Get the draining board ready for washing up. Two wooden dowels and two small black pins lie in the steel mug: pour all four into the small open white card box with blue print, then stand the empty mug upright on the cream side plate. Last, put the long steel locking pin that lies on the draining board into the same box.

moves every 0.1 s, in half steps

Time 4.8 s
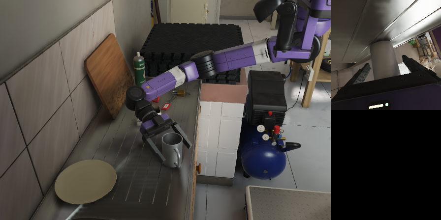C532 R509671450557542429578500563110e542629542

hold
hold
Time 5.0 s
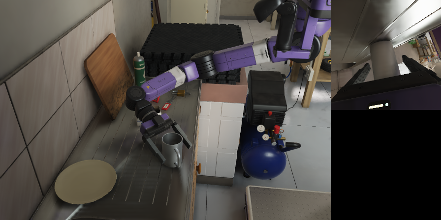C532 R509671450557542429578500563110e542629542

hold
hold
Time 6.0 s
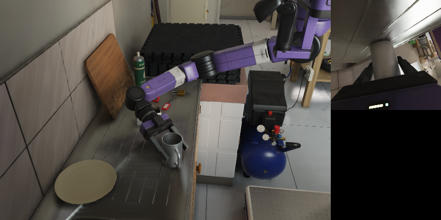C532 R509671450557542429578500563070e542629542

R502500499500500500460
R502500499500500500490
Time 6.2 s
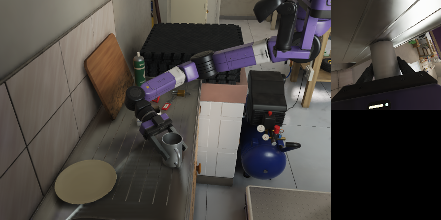C532 R509671450557542429578500563069e542629542

R503500497500500500490
R503500497500500500490
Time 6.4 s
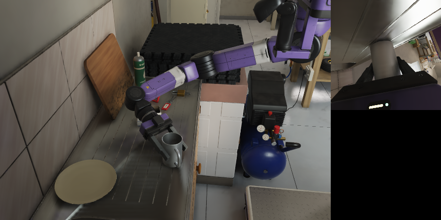C532 R509671450557542429578500563069e542629542

hold
hold
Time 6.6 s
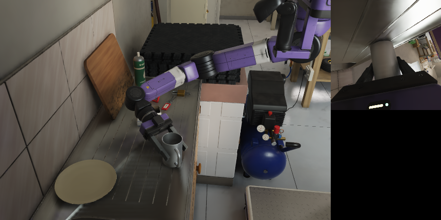C532 R509671450557542429578500563069e542629542

hold
hold
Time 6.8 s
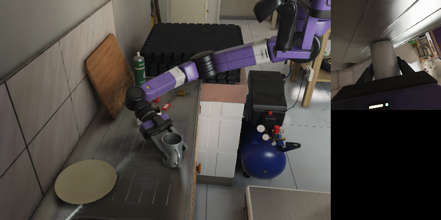C532 R509671450557542429578500563069e542629542

R502486499
R498470501501500502500
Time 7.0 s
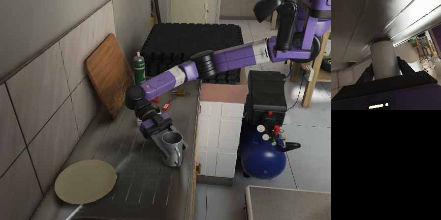C532 R509669450557542429578500563069e542628542

R490450513501500504500
R479438525501500507500
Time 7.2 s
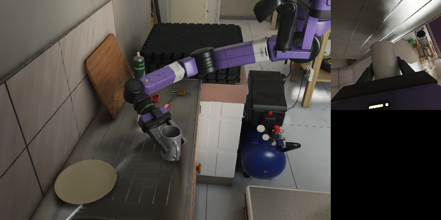C532 R507663453556543429578501562069e542625544

R468442540502500521500
R457454552504500536500
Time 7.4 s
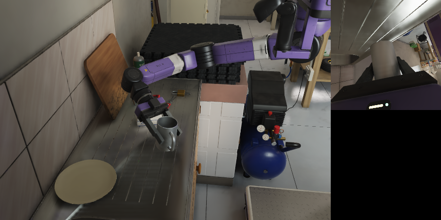C532 R502656459549552430577512563069e542617550

R448462565506500542500
R441470573508498543500
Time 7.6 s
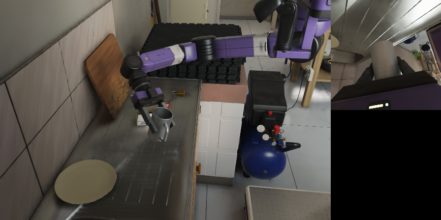C532 R497653466542559431575520563069e542615552

R437474580505498543500
R433480585506500542500
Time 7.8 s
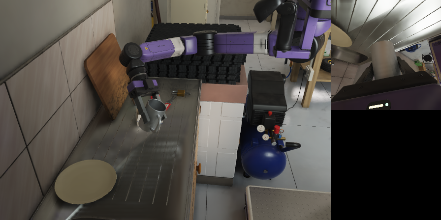C532 R489651475532567433570531564069e544610556

R433486588505502540500e515466537
R433492588504500539500e520476533
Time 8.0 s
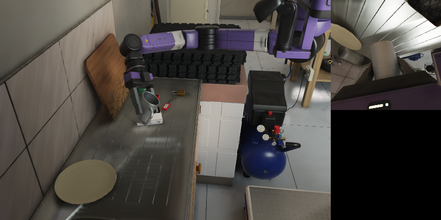C532 R481650485521572434565540564069e546606560

R433500591505500537500
R436506591507500539500
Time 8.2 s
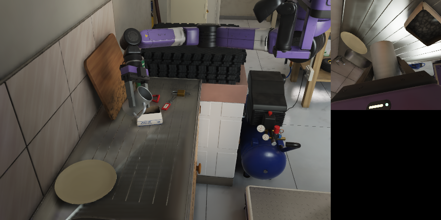C532 R473650495511575435559548565069e547604563

R438516591507500539500
R443526587505502537500
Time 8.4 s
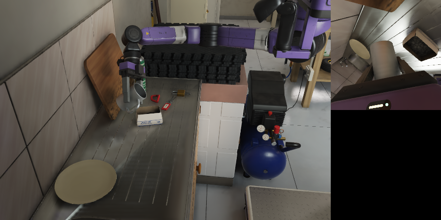C532 R466652506500577436551555566069e550604566

R455536577505502530500
R469542563504500520500
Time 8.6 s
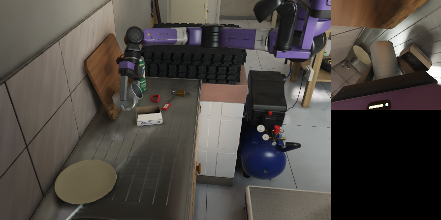C532 R461656514491578437545559567069e552607569

R482538541502500512500
R495526522
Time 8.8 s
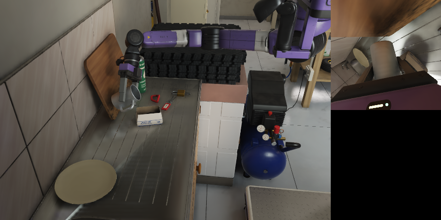C532 R460660518489577437543560567069e553609569

R502514509
hold
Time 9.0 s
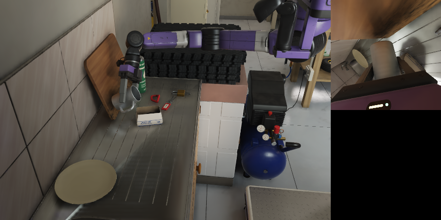C532 R460662519489577438543560567069e553610569

hold
hold
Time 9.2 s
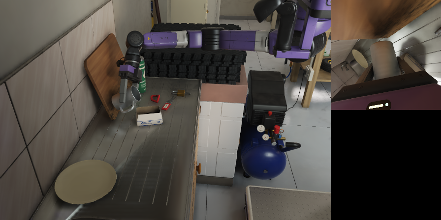C532 R460662519489577438543560567069e553610569

hold
hold
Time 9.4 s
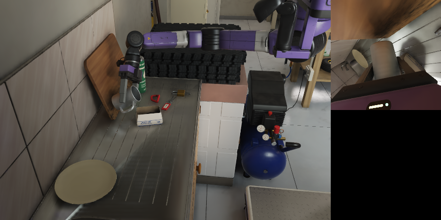C532 R460662519489577438543560567069e553610569

R502496496
hold
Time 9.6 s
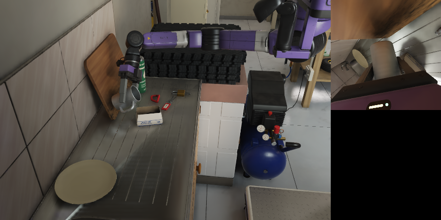C532 R460661519489577438543560567069e553610569

hold
hold
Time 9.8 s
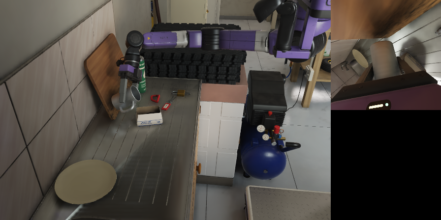C532 R460661519489577438543560567069e553610569

R503498497501500504500
R503498497502500512500
